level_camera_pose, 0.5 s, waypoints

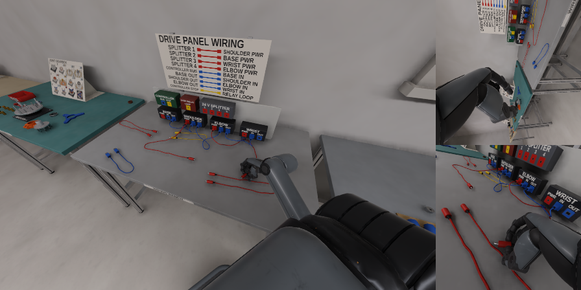R 132 593 402, -33 94 -12, -28 3 96, 2, tips 17 32 107, 25 56 109, 6 44 67, -13 41 60. L -575 311 117, -69 64 35, -31 19 -93, 15, tips 17 -24 123, 25 -69 125, 6 -44 75, -13 -40 66. Base. Head -31 44. Camera 597, 0 70 72, 100 0 0
R533648351467594488472503596002t500500500i500500500m500500500r500500500 L356578279431564535469519407015t500500500i500500500m500500500r500500500 B500500500 E500500

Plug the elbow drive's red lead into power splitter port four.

R532638355464593504520503598000t501505498i500495497m500501497r500501498 L356578279431564535470518406015t499500500m500500499
